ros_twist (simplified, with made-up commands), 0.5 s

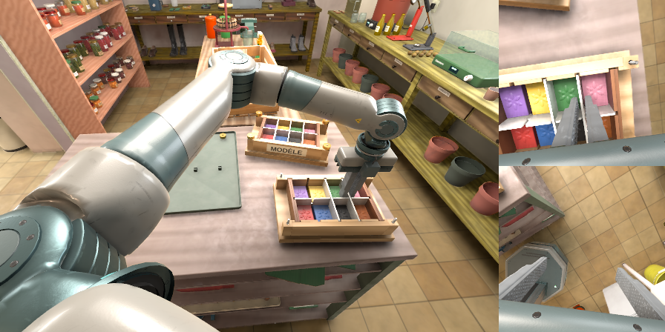R 432 -380 1031, 0 0 -100, 0 -100 0, 128. L 618 34 906, 0 0 -100, 57 -82 0, 13. Base. Head 34 45. Camera 123 44 1425, 58 40 -71, 56 -83 0

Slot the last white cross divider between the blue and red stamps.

right_twist: {linear: {x: 0.000, y: -0.001, z: 0.000}, angular: {x: 0.00, y: 0.00, z: 0.00}}
right_gripper: {position: 0.128}
left_twist: {linear: {x: -0.028, y: 0.119, z: 0.117}, angular: {x: 0.00, y: 0.00, z: -0.25}}
left_gripper: {position: 0.013}
cmd_vel: {linear: {x: 0.000, y: 0.000}, angular: {z: 0.000}}
head: {pan: 0.00, tilt: 0.00}
